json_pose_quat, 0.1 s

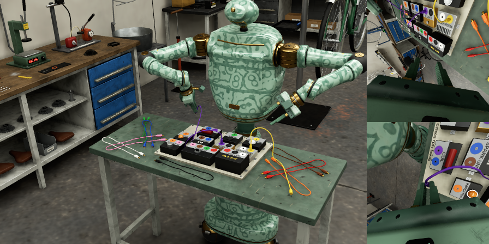R 287 -152 1010, -41 10 -91, 83 44 -33, 10. L 391 289 1097, 43 -68 -59, 21 71 -67, 40. Base. Camera 1938 888 1877, -75 -51 -43, -54 84 -5
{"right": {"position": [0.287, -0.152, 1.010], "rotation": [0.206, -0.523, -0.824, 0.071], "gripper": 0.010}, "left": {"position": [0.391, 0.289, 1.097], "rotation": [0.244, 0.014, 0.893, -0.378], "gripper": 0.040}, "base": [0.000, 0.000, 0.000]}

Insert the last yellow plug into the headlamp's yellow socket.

{"right": {"position": [0.278, -0.123, 1.002], "rotation": [0.236, -0.480, -0.845, 0.004], "gripper": 0.000}, "left": {"position": [0.393, 0.317, 1.120], "rotation": [0.312, -0.009, 0.856, -0.413]}}
